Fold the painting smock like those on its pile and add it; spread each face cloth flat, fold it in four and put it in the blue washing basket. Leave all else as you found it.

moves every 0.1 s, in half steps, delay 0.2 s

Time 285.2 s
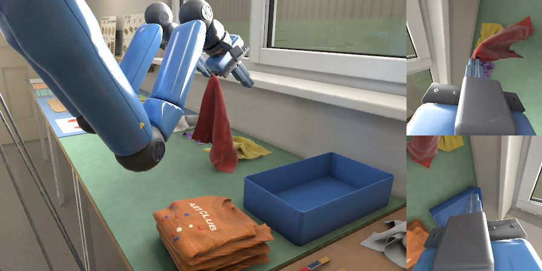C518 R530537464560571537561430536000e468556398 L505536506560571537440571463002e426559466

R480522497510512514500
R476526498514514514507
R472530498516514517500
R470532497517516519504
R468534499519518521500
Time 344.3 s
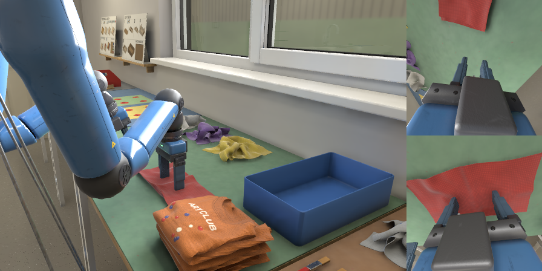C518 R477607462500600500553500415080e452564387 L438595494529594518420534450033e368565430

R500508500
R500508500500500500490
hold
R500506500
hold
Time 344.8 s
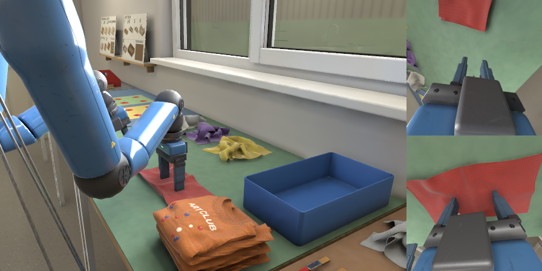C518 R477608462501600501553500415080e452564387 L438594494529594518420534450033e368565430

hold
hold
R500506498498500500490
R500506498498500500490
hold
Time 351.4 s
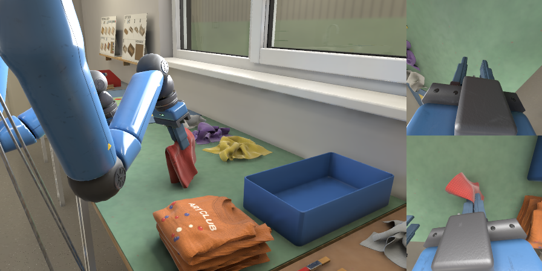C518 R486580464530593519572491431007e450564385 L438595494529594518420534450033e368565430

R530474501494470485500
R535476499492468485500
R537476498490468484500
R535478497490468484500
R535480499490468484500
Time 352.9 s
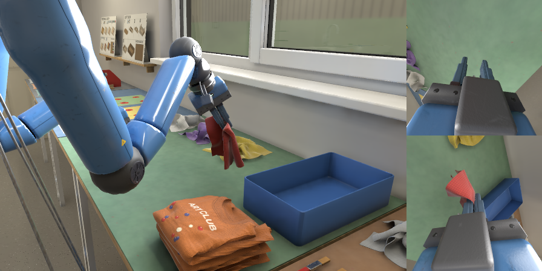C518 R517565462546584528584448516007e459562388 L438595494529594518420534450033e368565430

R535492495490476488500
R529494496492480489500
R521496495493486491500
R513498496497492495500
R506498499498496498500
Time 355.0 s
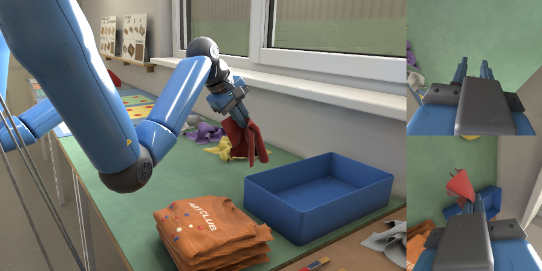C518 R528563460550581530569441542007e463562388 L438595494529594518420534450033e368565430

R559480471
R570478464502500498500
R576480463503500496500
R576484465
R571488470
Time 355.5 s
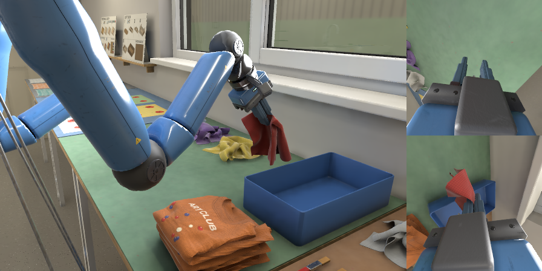C518 R544558452551580532568440542007e469560387 L438595494529594518420534450033e368565430

R567494474
R564498475
R562502475
R562502477
R564504481
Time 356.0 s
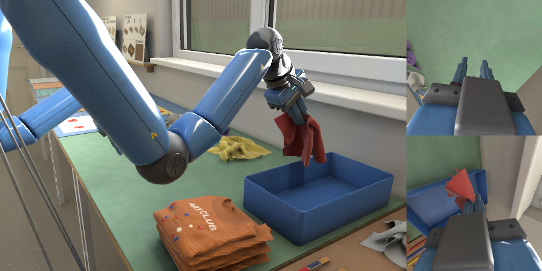C518 R563557445552579532567439542007e480556386 L438595494529594518420534450033e368565430

R559504485
R554504490
R547506499
R542512506
R539518512
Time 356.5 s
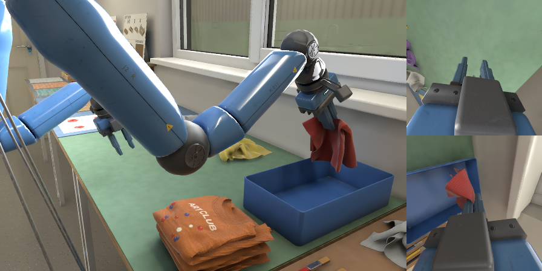C518 R580558441552579532567439542007e489551385 L438595494529594518420534450033e368565430

R538528516
R538534516
R534540515
R530542513
R521542509
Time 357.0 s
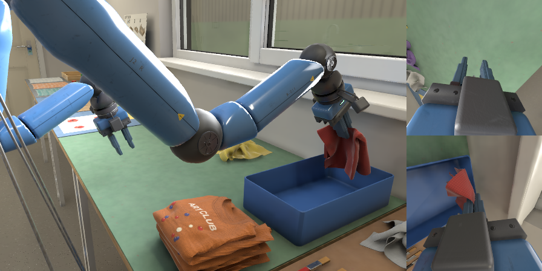C518 R590566444552579532568439542007e495547387 L438595494529594518420534450033e368565430

R513540506
R506538503
R498534500
R494534497
R494532497
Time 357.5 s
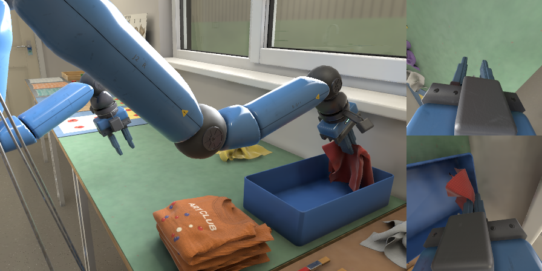C518 R595577446552579532567439542007e497545388 L438595494529594518420534450033e368565430

R491532495
R489532492
R485530492
R481530489
R478528486
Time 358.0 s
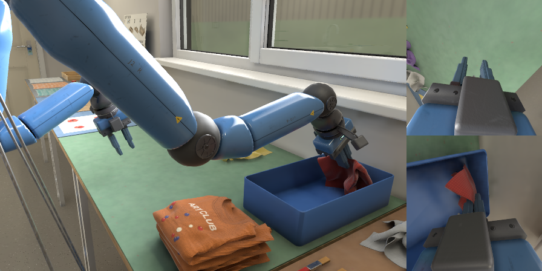C518 R593586445552579532567439542007e494548386 L438595494529594518420534450033e368565430

R478528486500500502500
R478526486
R478526486498500502500
R480526487
R480524487500500502500
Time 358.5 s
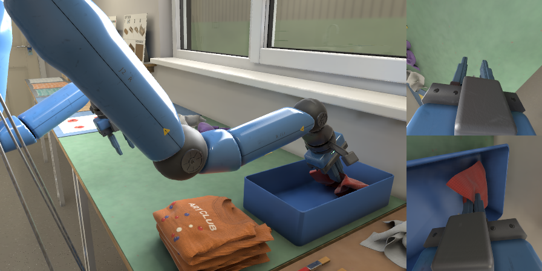C518 R587594441551580532568440542007e488553383 L438595494529594518420534450033e368565430

R478522486500500502500
R478522486
R481518489
R483516489498500502500
R483512489
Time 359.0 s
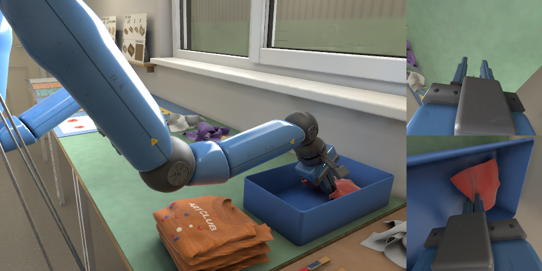C518 R581601438550581531569441542007e483557380 L438595494529594518420534450033e368565430

R483508491500500502500
R487506492500500502500
R491504495498500502500
hold
hold
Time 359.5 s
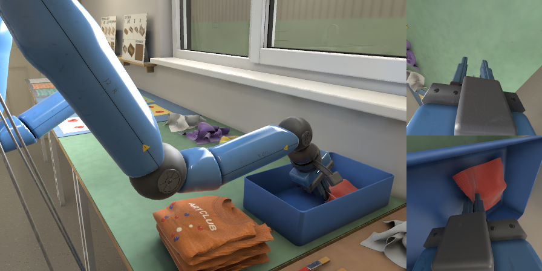C518 R577604435549582531570442543007e479559378 L438595494529594518420534450033e368565430

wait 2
R498500498500500500510
R498498498500500500514
R497498495
R495498495500500500524
R493498495
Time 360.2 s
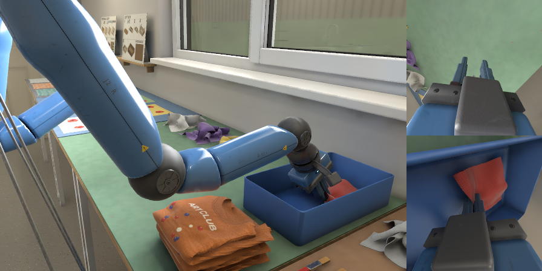C518 R576604435549582530570443543007e478559378 L438595494529594518420534450033e368565430

R491498495
R487498492
R485498490
R481496489
R477496488
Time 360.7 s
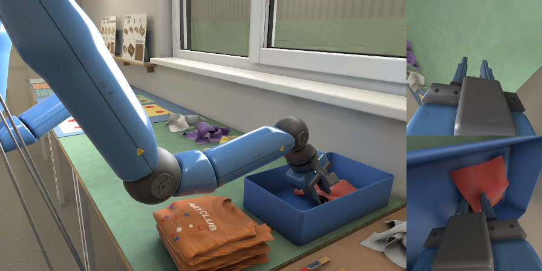C518 R574603433549582530570443543031e476561376 L438595494529594518420534450033e368565430

R478494486
R482492487
R483488489500500502500
R485480494
R485472494497500504500
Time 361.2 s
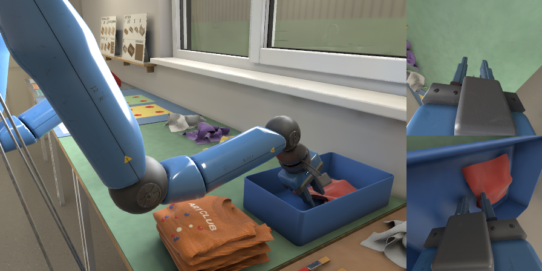C518 R568602430549582530570443543031e471563373 L438595494529594518420534450033e368565430

R484466496497500506500
R486460498497500506500
R486460500497500506500
R483460505497500506500
R478460511497500506500
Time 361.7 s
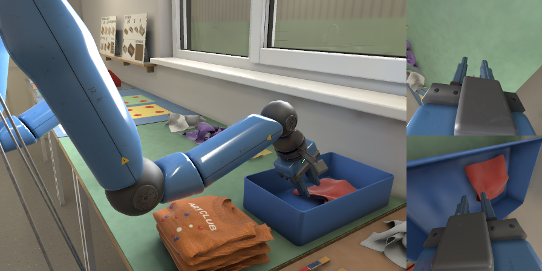C518 R564594428546584529572446544031e470564373 L438595494529594518420534450033e368565430

R475458518495500505500
R474460522495500505500
R479468521497500506500
R485478516
R493488507500500502500
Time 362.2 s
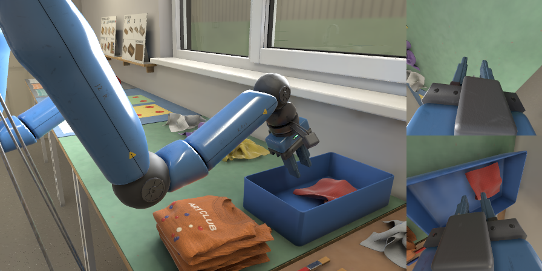C518 R558583432541587525574451546031e472562377 L438595494529594518420534450033e368565430

hold
hold
R495500509 L508498503
R487500520 L515498508498498500500
R475500533500500502500 L526498516498498502500
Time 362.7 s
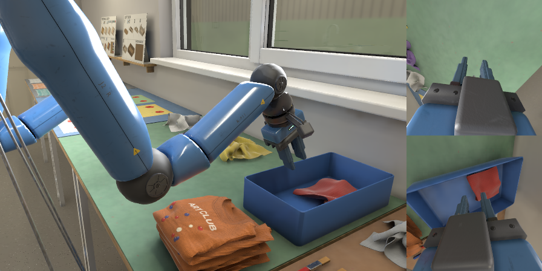C518 R556580434540588525575453546031e473561378 L438595494529594518420534450033e368565430

R467500544500502502500 L537498524498498502500
R462500553 L548498528498496502500
R457500556500502502500 L554496531495496503500
R457500554 L558496533495496503500
R462500551500502502500 L558496533498496502500
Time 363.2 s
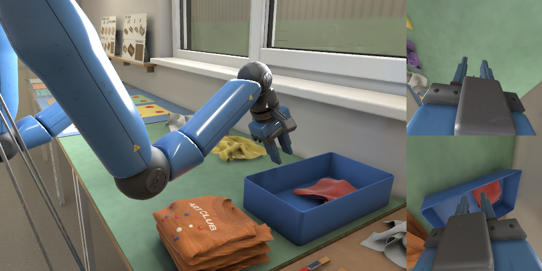C518 R549580444539589524576454545031e471561382 L447594499527595517421532448033e376568439

R465504545501502504500 L556496531497496504500
R467506542503502505500 L554498529497496504500
R467510542503502505500 L553500526497496504500
R465514545505504507500 L553500526497496504500
R465518545507504509500 L554502529495496505500
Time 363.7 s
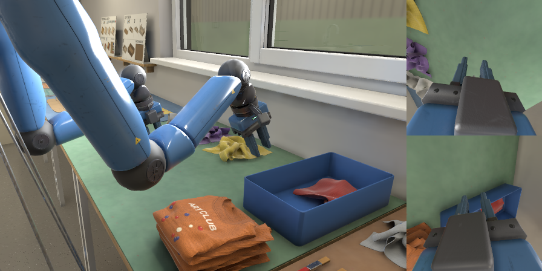C518 R538581458537590524578456543031e469560388 L463594508523596515422527444033e392569453

R465522545507502509500 L558506529495494507500
R467524545509502509500 L560508529497494508500
R467526544509504509503 L561508527497496508500
R467526542508504511500 L561508527495496507500
R470526540509502509500 L559508527495494505500
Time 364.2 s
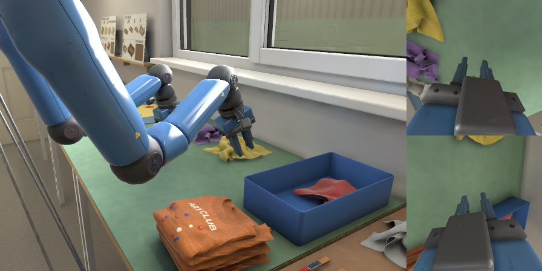C518 R529586470531591528583460538031e467559392 L478595516517598512423520439033e408565465

R472524536509502509500 L555508525495494505500
R475522533507502509500 L549508522495496505500
R480518527507502507500 L542506519497498506500
R483516520505502505500 L534506515497498504500
R488510512503502505500 L524504512497498504500
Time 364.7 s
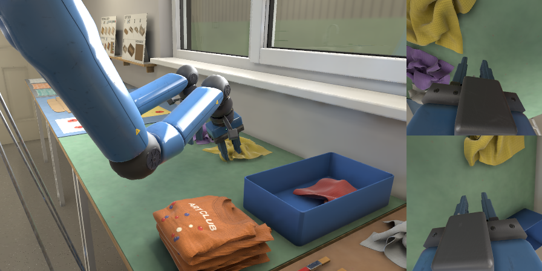C518 R521593481524591534588465533034e466558395 L494598523509599507425512435033e424557475

R493506509 L515502506500498502500
R495502505502500502500
hold
L500498500
R500500498
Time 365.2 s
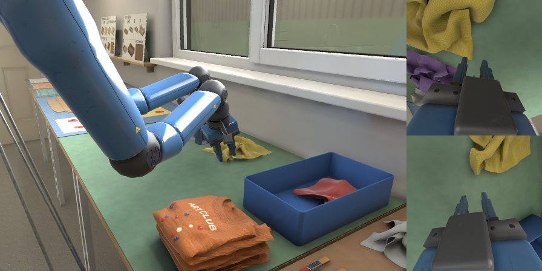C518 R518596485521591536589467531034e466557396 L500599526506600506426509434033e431552478

R500500500
R500500510 L502502502
R498500524495498503500 L506506503498502502500
R496500540493498505500 L511508506
R496502550493498507500 L513510508498502502500
R499504546493498507500 L513514506497502504500
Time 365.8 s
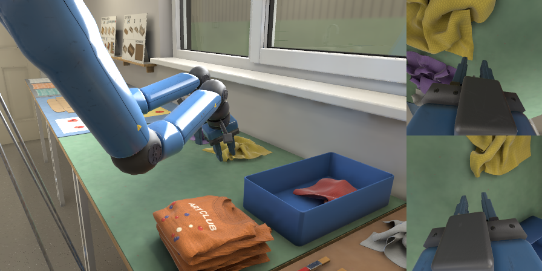C518 R518596487519591536590469532034e467556398 L501600526506600505425508434033e431551479

R500502538493498505500 L511514506
R502508527495498503500 L508514503
R505516519497500504500 L504512501498500500500
R504526513497500504500 L502514500
R504530511498500502500 L502516500
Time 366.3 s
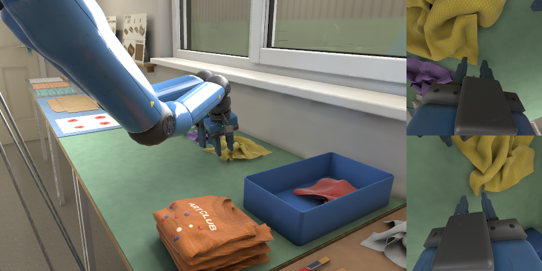C518 R518598499514594530590476535034e472546411 L504603528504600504424505435033e435548481

R503528509498500502500 L502514500
R503518507 L502508500
R502510500 L502502500
L500500500500500502500
hold
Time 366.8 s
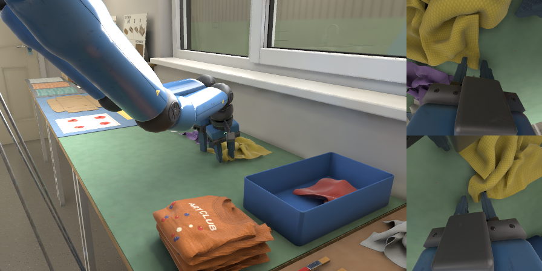C518 R519605501511595527591479536034e474541415 L505607528504600503424505435033e436547482

R498498500
R498498500498500500484
hold
hold
R500500500
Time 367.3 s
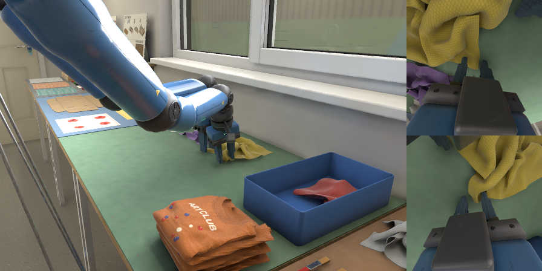C518 R519605501512596527591479536034e474541415 L505607528503600502424504435033e436546482

hold
hold
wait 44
R500500500502500500491
R500500500502500500491
R500500500500500500491
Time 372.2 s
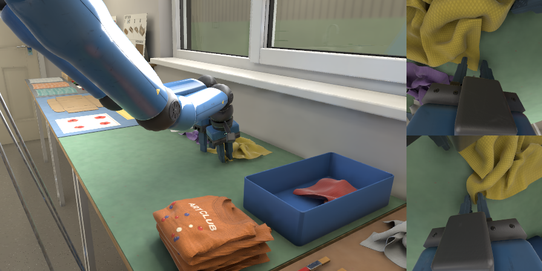C518 R519605501512596527591479536018e474541415 L505607528503600502424504435033e436546482

R500498500500500500495
hold
hold
hold
hold
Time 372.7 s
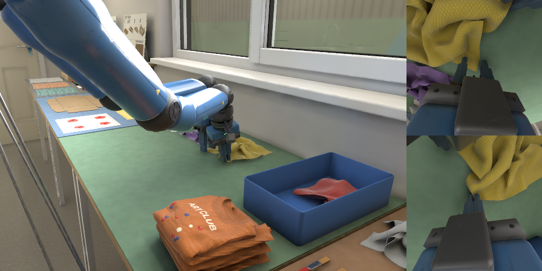C518 R519605501512595528591479536003e474541415 L505607528503600502424504435033e436546482

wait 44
L500500498
L500502498
hold
L500502500
L500502500500500500493
hold
hold
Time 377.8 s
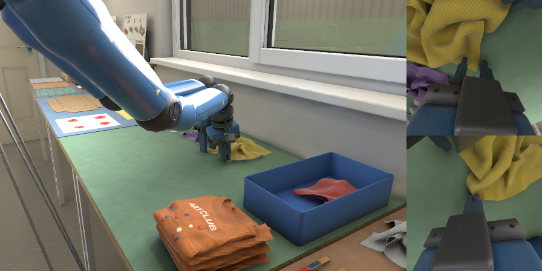C518 R519605501512595528591479536003e474541415 L505608528503600502424504435033e437546482

hold
L498500500500500500493
L498502500
L500504500
hold
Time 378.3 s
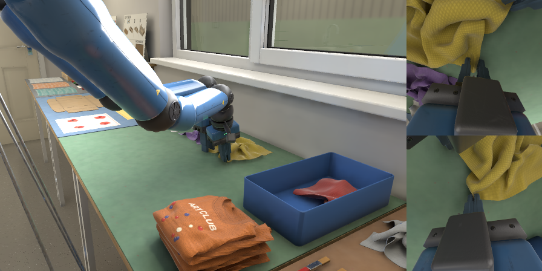C518 R519605501512595528591479536003e474541415 L505608528503600502424504435019e436547482

L500502500500500500493
L500504500
hold
hold
L498504500500500500496
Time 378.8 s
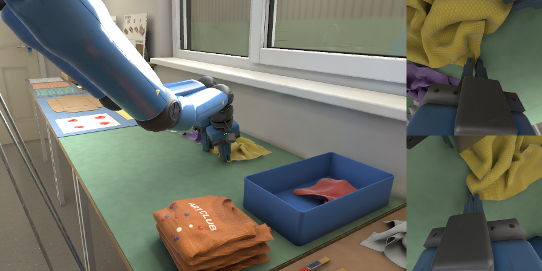C518 R519605501512595528591479536003e474541415 L505608528503600503424504435012e437546482

hold
hold
L498506500
L498506500500500500495
hold
hold
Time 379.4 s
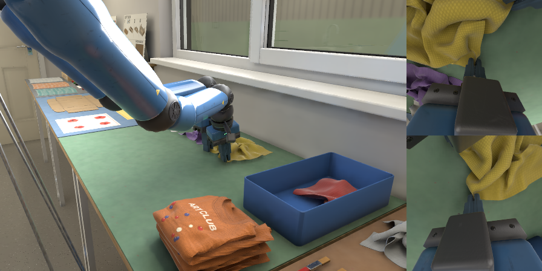C518 R519605501512595528591479536003e474541415 L505608528504600503424505435005e436547482

L498504500
hold
L498506500
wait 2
R502496498498500498500 L498500500500500500500
R503490494499498496500 L496494499502502498500
R505484491499498496500 L496482499505502495500
R508478485499498494500 L496472497507504493500
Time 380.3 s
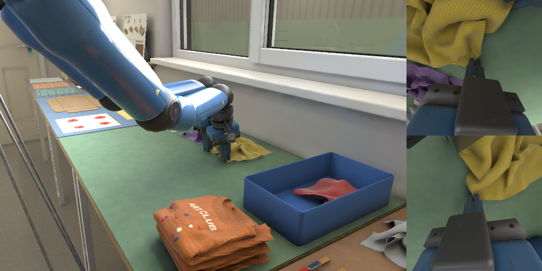C518 R519605501512595527591478536003e474541415 L505608528504600503424505435003e436547482

R509474483499498492500 L496466497507504491500
R509472483499498492500 L496466497507504491500
R511470483499498492500 L498466498507504491500
R511470481499496492500 L498468498507504491500
R511468479500496490500 L498464498508504489500
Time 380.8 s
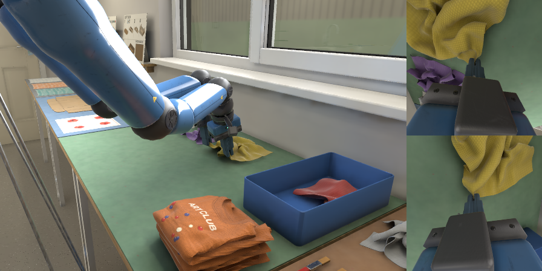C518 R521599498518595527588473538003e472545412 L504601528511599509423515438003e431552479

R512466477500498490500 L497462495508504489500
R512462477502498490500 L499460494508504487500
R512460476502498488500 L499460494510504487500
R512458476500498486500 L499456494510504487500
R510458475500498488500 L499456492508504487500
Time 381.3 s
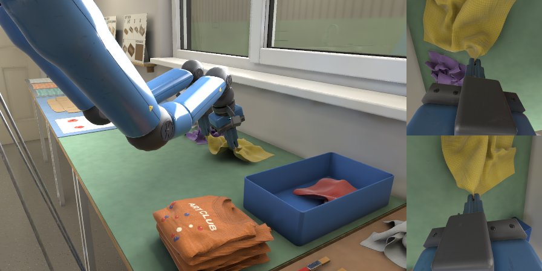C518 R524590492525593528585465540003e471549407 L504591527522596516423527442003e426556475

R510458477502498488500 L501456492508504487500
R512458477502498488500 L499456492508504489500
R509456479502498488500 L501456492508504489500
R509456481502498488500 L501456492508502489500
R509456481502500488500 L501454492508502489500
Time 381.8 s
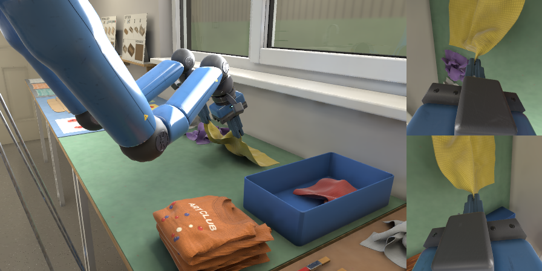C518 R527578485536589529579454541003e469553402 L503579525534591523425541448003e422558472

R509452481502500488500 L502450490508502489500
R509446481502500488500 L502446488508502487500
R507442481504500488500 L502442486508502487500
R507440481504500488500 L504440486508502489500
R507438481504500486500 L506438487508502489500
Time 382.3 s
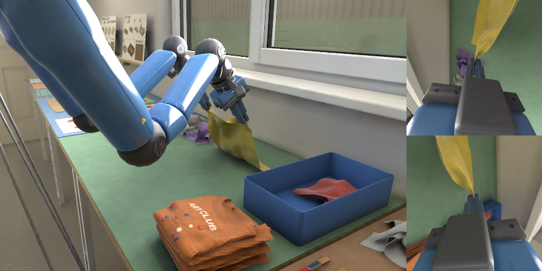C518 R530565480545583532573445541003e468554401 L504565522544585529429553453003e421559470

R509438483504500486500 L504440484508502487500
R507442483502500488500 L504442484508502487500
R506446485503500490500 L504446484506500489500
R506450487503500490500 L504450486505500491500
R506456489503500490500 L504458488505502493500
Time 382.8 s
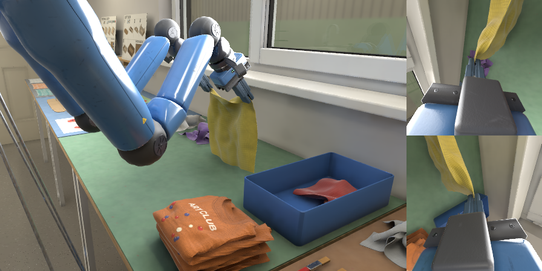C518 R532548475555576535566435539003e469554401 L505548518554577534435564459003e423559470

R503464490501500492500 L503464490505502495500
R503476492501500494500 L503474494503500496500
R501484496 L503484496501500496500
R500492498 L500492498
hold
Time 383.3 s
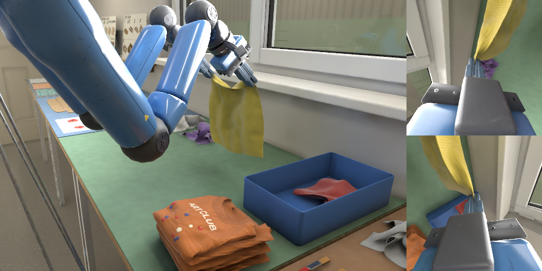C518 R533537472560571537560430537003e469553402 L506538515559572537439570462003e426557470

hold
hold
hold
hold
hold
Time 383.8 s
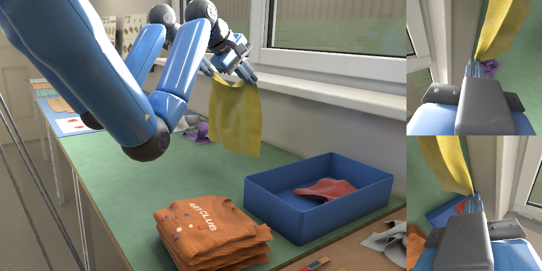C518 R533536471560571537560429537003e470552402 L506537515560571537440570462003e427557470

hold
hold
hold
hold
hold
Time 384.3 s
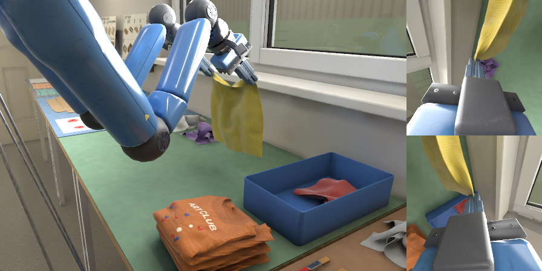C518 R533536472560571537560429537003e470552402 L506537515560571537440570462003e427557470

hold
hold
hold
hold
hold
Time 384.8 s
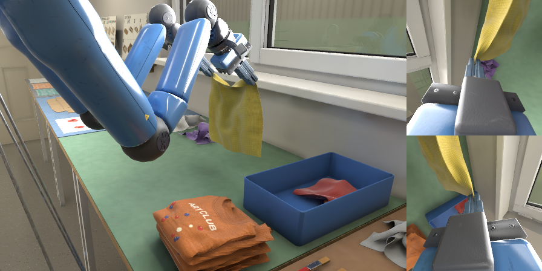C518 R533536472560571537560429537003e470552402 L506537515560571537440570462003e427557470

hold
hold
hold
hold
hold
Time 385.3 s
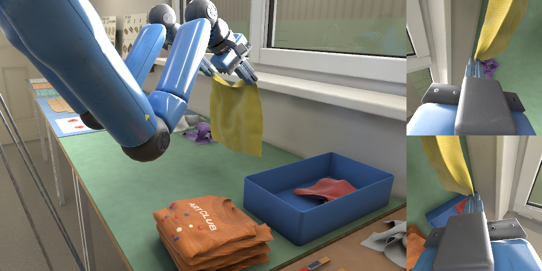C518 R533536472560571537560429537003e470552402 L506537515560571537440570462003e427557470

hold
hold
R498504498 L498504500502500500500
R499510494 L496510501
R497516491 L492516501
